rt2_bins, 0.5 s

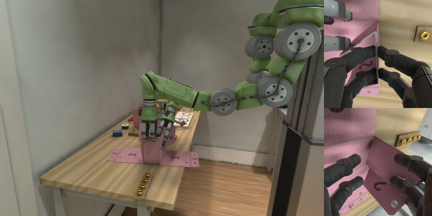R 543 38 85, 19 69 -70, -17 73 67, 45, tips 18 -31 146, 18 31 147, -18 26 146, -18 -30 146. L 582 110 124, 0 0 -100, 0 100 0, 0, tips 18 4 145, 18 -7 146, -18 -5 146, -18 6 146. Base. Camera 403 958 487, 14 -96 -25, -99 -15 2

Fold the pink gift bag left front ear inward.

0 113 125 128 127 128 128 164 128 128 128 128 128 128 128 133 128 128 128 128 128 128 128 128 128 128 255 128 129 129 128 128 128 128 128 129 128 128 128 128 128 128
